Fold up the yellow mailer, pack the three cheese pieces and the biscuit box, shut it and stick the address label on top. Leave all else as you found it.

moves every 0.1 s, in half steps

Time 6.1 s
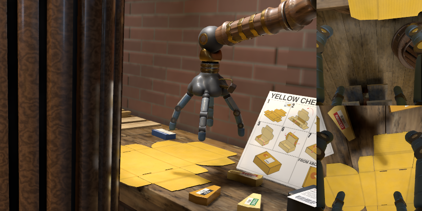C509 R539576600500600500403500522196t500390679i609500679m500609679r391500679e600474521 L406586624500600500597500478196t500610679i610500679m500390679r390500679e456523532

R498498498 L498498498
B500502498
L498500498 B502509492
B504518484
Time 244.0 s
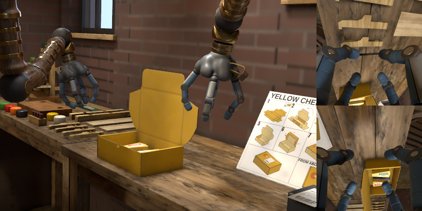C509 R539558587487598516403484519098t500441679i558500679m500559679r441500679e536452478 L421578720532595501503498600066t500542679i543500678m500457678r457500679e378552625

L512496498500500498500
L516494497
L520492497500500496500
L526492497500500496500
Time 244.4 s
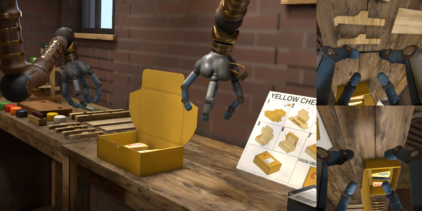C509 R539558587487598516403484519098t500441679i558500679m500559679r441500679e536452478 L425577720533594501503498600066t500542679i543500678m500457678r457500679e380552625

L530490495500502496500
L534488495500502494500e510500508
L536486495500500494500e508500510
L540484495500500494500e512498510
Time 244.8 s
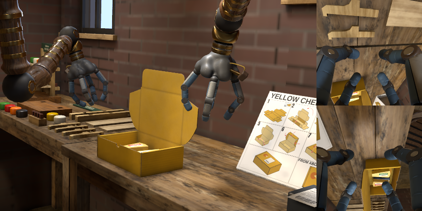C509 R539558587487598516403484519098t500441679i558500679m500559679r441500679e536453478 L432574719536593501503498600066t500542679i543500678m500457678r457500679e381552627

L546482494500502494500e516496509
L548482492498502492500e518496511
L550480492498502492500e518496511
L552476492500502492500e517496513
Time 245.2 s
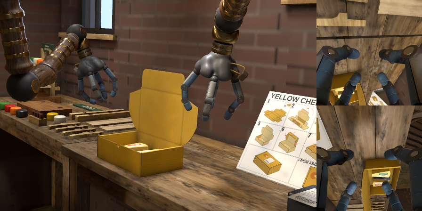C509 R539558587487598516403484519098t500441679i558500679m500559679r441500679e536452478 L443571717541591499504499600066t500542679i543500678m500457678r457500679e384551629

L554474490500502492500e517496513
L556472490498502492500e519496515
L558472488498502492500e519494517
L558470488498502492500e517494517
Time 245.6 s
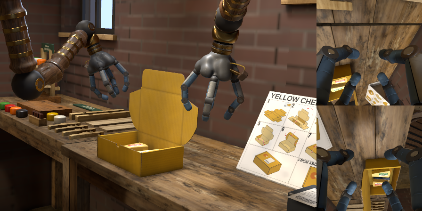C509 R539558587487598516403484519098t500441679i558500679m500559679r441500679e536452478 L455565716545589498506499600066t500542679i543500678m500457678r457500679e388550632

L558468486500502492500e515494519
L555468484500502492500e515494521
L555468482498504494500e515494521
L553468482498504494500e515492525
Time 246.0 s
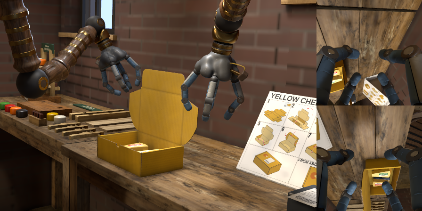C509 R539558587487598516403484519098t500441679i558500679m500559679r441500679e536452478 L470558712549587496508500600066t500542679i543500678m500457678r457500679e391549636

L553468482498502494500e511492526
L551468480498502494500e509492526
L549468478498504494500e509490528
L545472474498504496500e507490528
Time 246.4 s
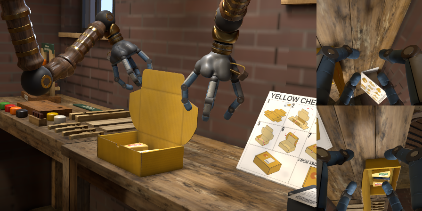C509 R539558587487598516403484519098t500441679i558500679m500559679r441500679e536452478 L482551707552585494510501599066t500542679i543500678m500457678r457500679e392547641

L541476472498504498500e505490528
L539478473498504498500e505490530
L535480473496504498500e503490530
L531484471496504500500e499490532
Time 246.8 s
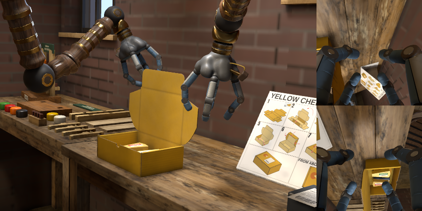C509 R539558587487598516403484519098t500441679i558500679m500559679r441500679e536452478 L491547701552585491513503599066t500542679i543500678m500457678r457500679e393545647

L527486471e497490532
L523488473496502502500e495490532
L519488475496502502500e495486538
L513486480498504502500e492484542
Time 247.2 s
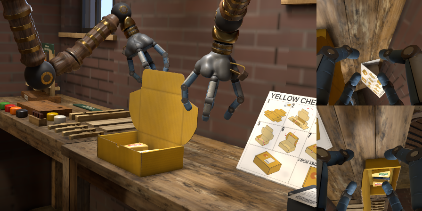C509 R539558587487598516403484519098t500441679i558500679m500559679r441500679e536452478 L497544695550586488514505599066t500542679i543500678m500457678r457500679e391543653

L507484484500504502500e488484544
L502482490500502502500e486480549
L496482494500500504500e482478553
L488484498500500504500e478476553
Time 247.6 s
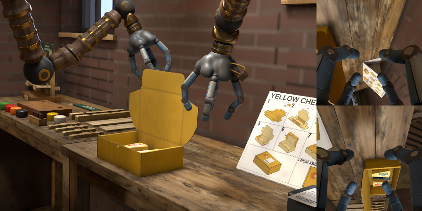C509 R539558587487598516403484519098t500441679i558500679m500559679r441500679e536452478 L498541693548587488515505599066t500542679i543500678m500457678r457500679e388540663

L482488501500502506500e474476551
L478492501500502506500e472474551
L474498501500500508500e470474549
L470502501500500508500e468474545
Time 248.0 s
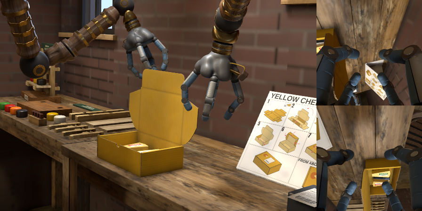C509 R539558587487598516403484519098t500441679i558500679m500559679r441500679e536452478 L493540693543589489515505599066t500542679i543500678m500457678r457500679e381535673

L466508499498500510500e466474543
L462512499498500510500e463474541
L460516499498498510500e463476537
L458518498498498512500e463476533
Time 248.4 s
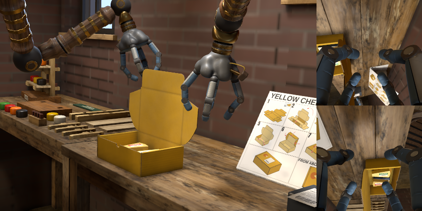C509 R539558587487598516403484519098t500441679i558500679m500559679r441500679e536452478 L486543693537592489514506599066t500542679i543500678m500457678r457500679e372530681

L456520498496498512500e465474531
L454522498496498512500e465474527
L454524498496498512500e465476525
L454524496496498512500e469478523
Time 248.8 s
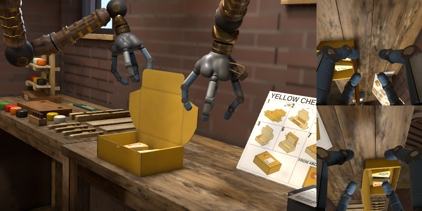C509 R538558587487598516403484519098t500441679i558500679m500559679r441500679e536452478 L476548693529595488511509599066t500542679i543500678m500457678r457500679e362526685

L454522496496496512500e471480519
L456520496496496512500e473480517
L460520495496498512500e477480515
L462520493496498510500e478484513
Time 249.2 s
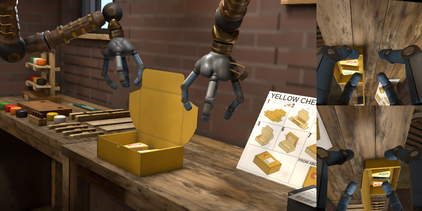C509 R538558587487598516403484519098t500441679i558500679m500559679r441500679e536452478 L466553692521597486508513599066t500542679i543500678m500457678r457500679e355522688

L464516495496498508500e478486511
L468514495498498508500e482488511
L472512495498498508500e488488508
L478510495498498506500e490490506
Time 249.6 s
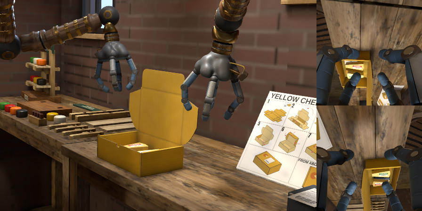C509 R538558587487598516403484519098t500441679i558500679m500559679r441500679e536452478 L459557691515598485505515599066t500542679i543500678m500457678r457500679e349520689

L482508497498498504500e492492506
L486506497498498504500e496494506
L490502496
hold
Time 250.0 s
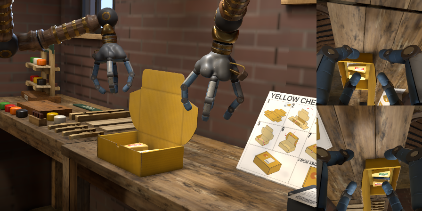C509 R538558587487598516403484519098t500441679i558500679m500559679r441500679e536452478 L456559691513598484503516599066t500542679i543500678m500457678r457500679e347519690

hold
R501498514498500496500t500502500i498500500m500499500r501500500 L516496497504500502500e519478527
R501496536496500492500t500507500i493500500m500494500r507500500 L534494495508500504500e534454555
R490494560494502492500t500513500i488500500m500488500r512500500 L553494478508498504500e557438568
